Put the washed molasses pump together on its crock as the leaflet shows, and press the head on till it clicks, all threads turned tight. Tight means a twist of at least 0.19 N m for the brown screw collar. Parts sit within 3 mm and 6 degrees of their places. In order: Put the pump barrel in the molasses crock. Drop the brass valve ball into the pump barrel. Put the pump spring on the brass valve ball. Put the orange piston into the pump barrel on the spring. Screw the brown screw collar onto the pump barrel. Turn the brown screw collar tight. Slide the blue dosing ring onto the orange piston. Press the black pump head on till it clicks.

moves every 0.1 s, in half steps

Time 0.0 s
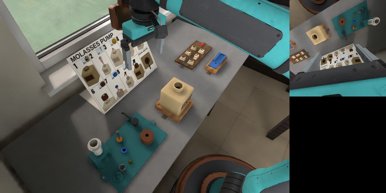C552 R500591354500600500422500437110

R501498498
E496510
E488533
E479558
E475569
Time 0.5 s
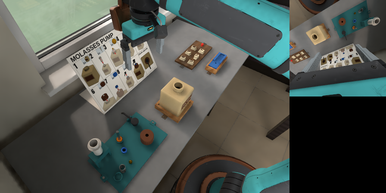C552 R500591354500600500422500437110

E479558
hold
hold
hold
hold
hold
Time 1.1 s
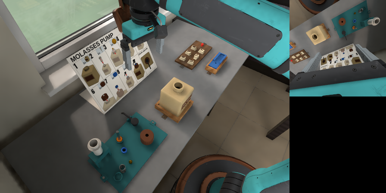C552 R500591354500600500422500437110

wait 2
R501500496
R496504492
R483514479
R469524462
R453538444
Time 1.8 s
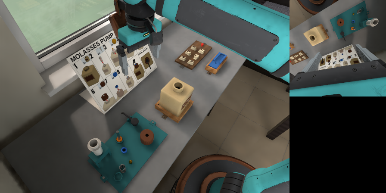C552 R496594350500600500422500437110

R440546431500500500460
R432554422500500500460
R429556420499500502460
R427558418499500502473
R427558418
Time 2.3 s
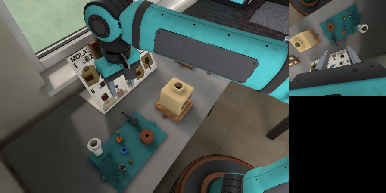C552 R483604336500600500422500437055

R426558417
R428558417
R427558418
R429560419
R432564422
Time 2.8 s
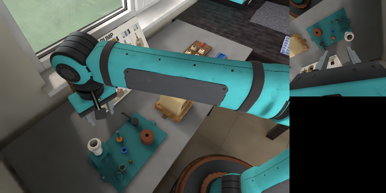C552 R465619317501600500422501437055

R437566429
R453568444
R468562464
R487546482
R495528493
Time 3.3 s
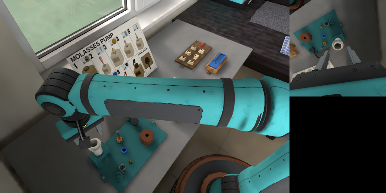C552 R457632307500600500422500437055

hold
hold
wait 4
R506494499
hold
hold
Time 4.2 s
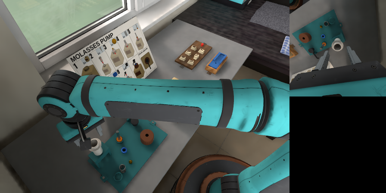C552 R457633307500600500422500437055

hold
hold
R503500500
R503506500
R503520500
R503532500
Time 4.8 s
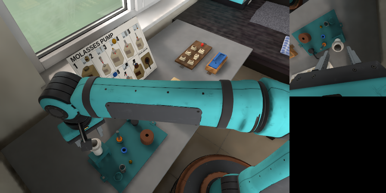C552 R457635307500600500422500437055

R503542500
R503542500
R503532500
R503520500
hold
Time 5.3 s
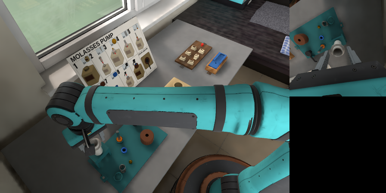C552 R457642307500600500422500437055

hold
hold
R503496500500500500460
R503498500500500500460
R503498500500500500460
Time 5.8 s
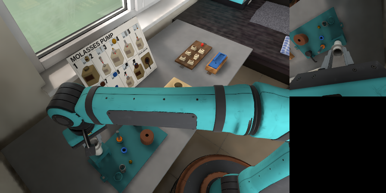C552 R457643307500600500422500437031

R503498500500500500490
R503498500500500500490
R503498500500500500490
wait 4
R503494500
R503488500
R503468500
R503446500
R504418501
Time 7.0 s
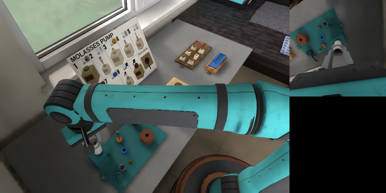C552 R457639307500600500422500437031

R509396505
R525392517
R543398532
R569420555
R586440569
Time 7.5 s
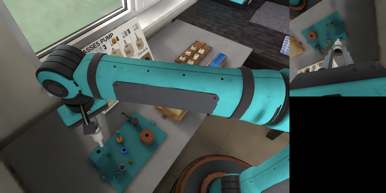C552 R463618312500600500422500437031

R599458577
R604466581
R607470584
R606470585
R608472586
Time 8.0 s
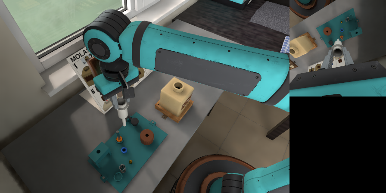C552 R484611329500600499422499437031

R608472586
R608472586
R607472584
R607472584
R607472584
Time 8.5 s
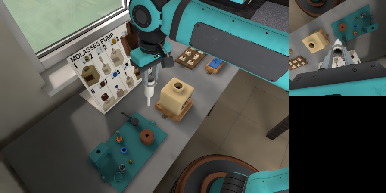C552 R506605347500600499422499437031

R606474585
R606476585
R603480583
R597486578
R581498562
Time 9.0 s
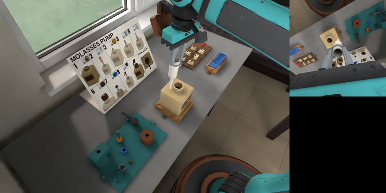C552 R528601365500600499422499437031

R562510547
R537514527
R519512515
hold
hold
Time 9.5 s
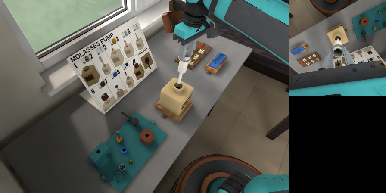C552 R536603372500600500422500437031

R501500498
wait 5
R500498497
hold
hold
hold
R501504498
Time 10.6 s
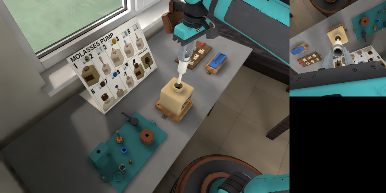C552 R536603372500600500422500437031

R501512498
R501534498
R500556497
R500578497503500500500
R500586497
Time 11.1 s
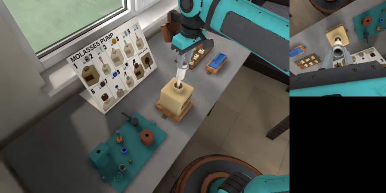C552 R536614372501600500422501437031

R503576497
R503562497501500498500
R501550498
R501550498
R501558498
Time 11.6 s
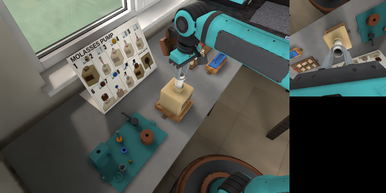C552 R536626372501600501422502437031

R503566497
R501562498
R501552498
R501534498
R501520498
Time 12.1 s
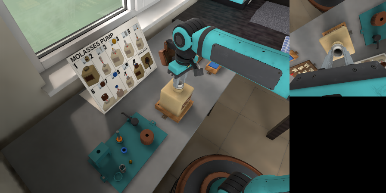C552 R536639372501600501422502437031

hold
hold
hold
R501500498500500500519
hold
hold
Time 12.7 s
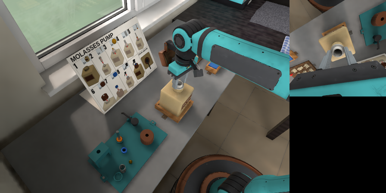C552 R536640372501600501422501437041

hold
R501496498
R501490498
R498476496
R495456491500504500500
R481448472500508500500
